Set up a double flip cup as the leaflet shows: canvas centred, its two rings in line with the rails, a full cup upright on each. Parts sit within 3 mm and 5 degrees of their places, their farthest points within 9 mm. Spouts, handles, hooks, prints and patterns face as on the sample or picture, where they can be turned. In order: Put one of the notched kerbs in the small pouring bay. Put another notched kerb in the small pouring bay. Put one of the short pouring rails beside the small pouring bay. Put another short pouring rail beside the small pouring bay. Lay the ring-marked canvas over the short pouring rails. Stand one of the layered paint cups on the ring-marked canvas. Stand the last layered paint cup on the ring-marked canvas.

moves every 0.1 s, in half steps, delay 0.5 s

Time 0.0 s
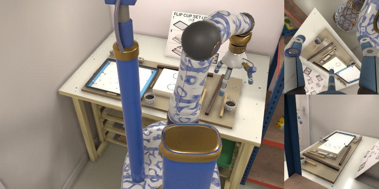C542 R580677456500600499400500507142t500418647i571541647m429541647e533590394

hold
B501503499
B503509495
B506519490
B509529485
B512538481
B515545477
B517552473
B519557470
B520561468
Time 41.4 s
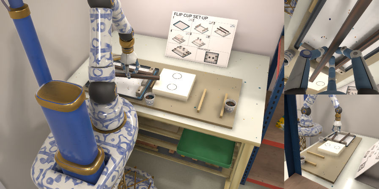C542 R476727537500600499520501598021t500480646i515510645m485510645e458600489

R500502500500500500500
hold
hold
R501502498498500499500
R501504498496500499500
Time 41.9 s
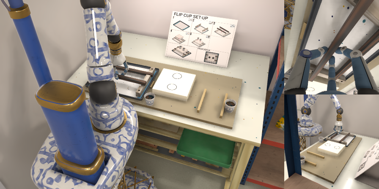C542 R460731540499600500539501592021t500480647i515510645m484510645e452602492

R501508498493500499500
R503514497491500498500
R503518497
R500518500497500500500
R500516500
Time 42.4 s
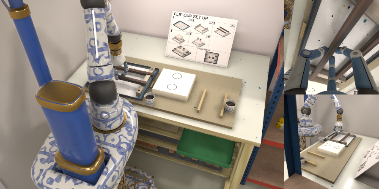C542 R460731540499600499539501592021t500480647i515510645m485510645e452603493

R500512500
R500506500
hold
hold
Rt500503499i499498499m502498499
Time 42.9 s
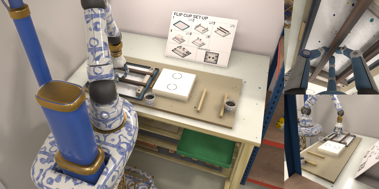C542 R460735540500600494539505592021t500480647i515510645m485510645e451605497

Rt500501500i500500501m499500500
Rt500499500i501501500
Rt500498500i502501500m498501500
Rt500498500i503501500m498501500
Rt500497500i503501500m497502500
hold
Ri503501501m497501501
Rt500499500i503501501m497500501
hold
Ri502500501
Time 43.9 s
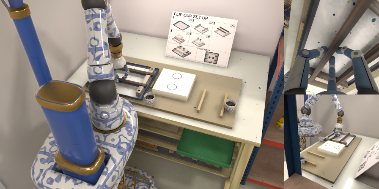C542 R460736540500600494539506592025t500478647i516511645m484511645e451606498

Rm499500500
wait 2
R501490498t500495500i505502500m495503501
R504478498t500489500i509505500m490506501
R512466495501500498500t500485499i513508499m486508500
R525462489503500497500t500486500i513508500m487507500
R549462478505500497500i509505500
R571468467508500496500t500496500
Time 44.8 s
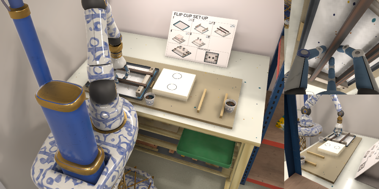C542 R460736540500600494539506592033t500475647i521512647m479512646e451606498

R588476459512498495500
R596482455514498493500
R601486453514500493500
R601490453512500495500
R601496453512500495500
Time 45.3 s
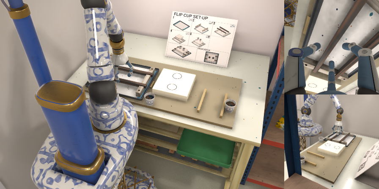C542 R464730538501600496539504592066t500458647i535520647m465520647e453601491

R602500452514500493500
R602504452514500493500
R601506453514498493500
R596510455514498493500
R592512457512500495500
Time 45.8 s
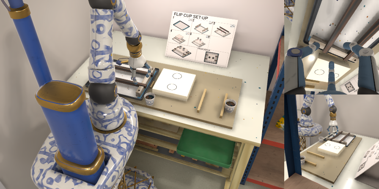C542 R490724527505600509538490592071t500456647i538522647m462521647e463596479

R573512464509500495500
R552510475507500495500
R526504488
hold
R500500500
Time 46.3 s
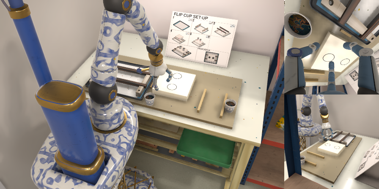C542 R516725516509597521536477590071t500456647i538522647m462521647e478596471

hold
hold
R499508502
R499518502500502503500
R499530504
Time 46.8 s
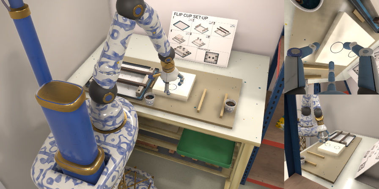C542 R528727510512596526536471589071t500456647i538522647m462521647e487598467

R499534507
R500532510
R503524513
R505520512
R505518512m499500500
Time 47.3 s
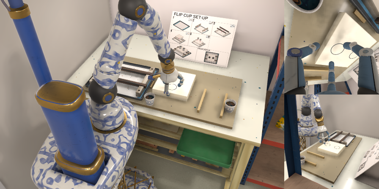C542 R527730511511596526537472589071t500456647i538522647m462521647e489599467

R504516511
R504512508i503499500m496499500
Ri505499501m495499501
Ri506499501m493499501
R500506500i508499501m492499502
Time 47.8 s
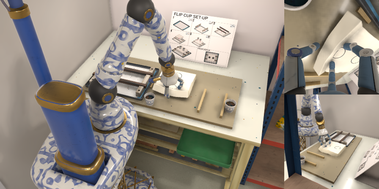C542 R528736513511596526537471588070t500456647i536523646m465523646e496603470

Rm491499502
Rt500503500i502497501m497497502
Rt500508500i495495501m504495501
Rt500512500i492493501m508493501
Rt500512500i491493501m508492501
Rt500502500i498497500m501497500
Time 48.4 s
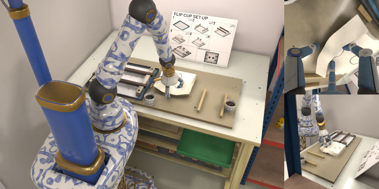C542 R529737515512596527537471588066t500456647i534522646m467522645e497604471

Rt500505498i494495497m505495497
Rt500510496i488492494m511491494
R500500500t500513496i485490494m514490494
hold
Rt500514496i490490496m510490496
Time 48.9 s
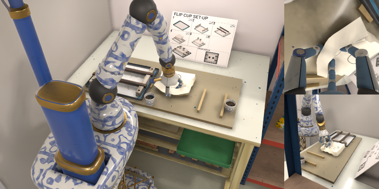C542 R529738515511596526537471588048t500467647i527517647m474517647e497605471

hold
Ri493491496
hold
hold
R500490503
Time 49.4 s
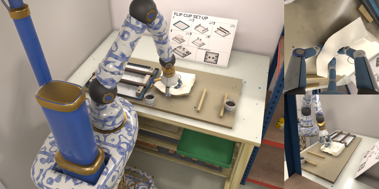C542 R529738515511596526537471589037t500467646i518515644m482515644e497605472

R502478504502500501500
R502460507
R504446508
R506428515
R508414519
R508404522
